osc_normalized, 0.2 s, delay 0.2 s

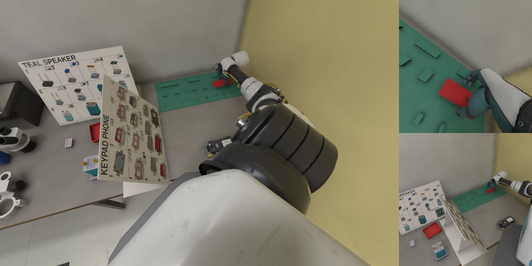R 402 -704 31, 1 1 -100, 82 -57 0, 59, tips 15 10 124, 24 84 125, 6 84 125, -10 41 66, -21 39 60. Base. Head -50 60. Camera 34 -58 684, 32 -38 -87, -76 -64 0

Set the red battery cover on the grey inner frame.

[0.002, -0.008, -0.050, 0.000, 0.000, 0.000, -0.24, 0.000, 0.000, 0.000, 0.000, 0.000, 0.000, 0.000, 0.000, 0.000, 0.000, 0.000, 0.000, 0.000, 0.000, 0.000, 0.000, 0.000, 0.000, 0.000, 0.000]
